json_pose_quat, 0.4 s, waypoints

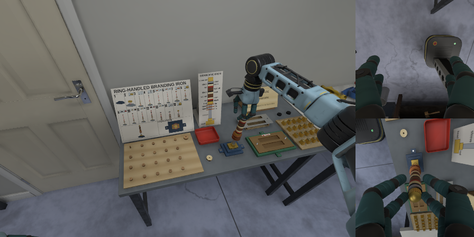R 568 -389 1047, -1 -1 -100, 99 -13 -1, 26, tips 19 -21 131, 19 21 131, -19 19 134, -19 -18 133. L 251 370 1009, 0 0 -100, 0 -100 0, 112, tips 19 66 131, 19 -66 131, -19 -66 131, -19 66 131. Base. Head -12 45. Camera 132 -17 1522, 69 -15 -71, -21 -98 0
{"right": {"position": [0.568, -0.389, 1.047], "rotation": [0.001, -0.750, -0.661, 0.005], "gripper": 0.026, "thumb": [0.019, -0.021, 0.131], "index": [0.019, 0.021, 0.131], "middle": [-0.019, 0.019, 0.134], "ring": [-0.019, -0.018, 0.133]}, "left": {"position": [0.251, 0.370, 1.009], "rotation": [0.001, 1.000, 0.000, -0.001], "gripper": 0.112, "thumb": [0.019, 0.066, 0.131], "index": [0.019, -0.066, 0.131], "middle": [-0.019, -0.066, 0.131], "ring": [-0.019, 0.066, 0.131]}, "base": [0.000, 0.000, 0.000], "head": [-0.208, 0.784]}

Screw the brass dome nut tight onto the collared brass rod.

{"right": {"position": [0.583, -0.398, 1.047], "rotation": [-0.001, -0.973, -0.229, 0.002], "middle": [-0.019, 0.009, 0.131], "ring": [-0.019, -0.009, 0.130]}}
